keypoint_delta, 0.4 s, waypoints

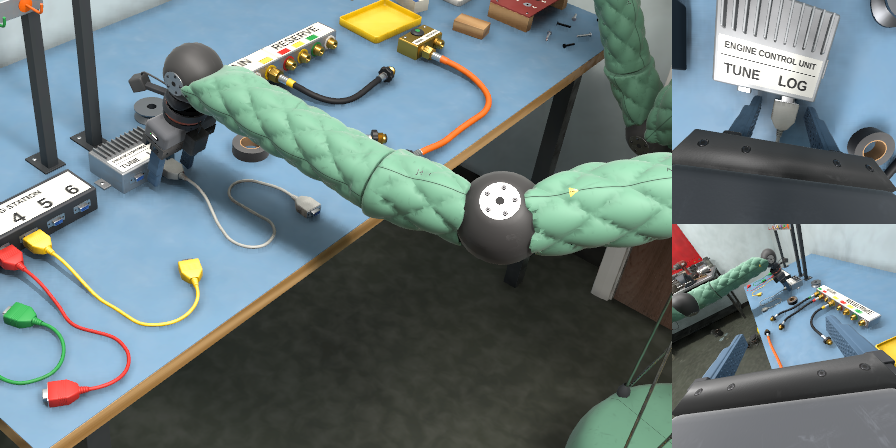R 370 662 1587, -80 29 -53, -53 8 84, 110. L -189 917 1226, -20 96 16, 64 0 77, 60. Camera 941, 5 63 77, 100 -9 0

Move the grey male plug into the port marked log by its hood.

R499501501499500501500500501 L505476494504499501503500502
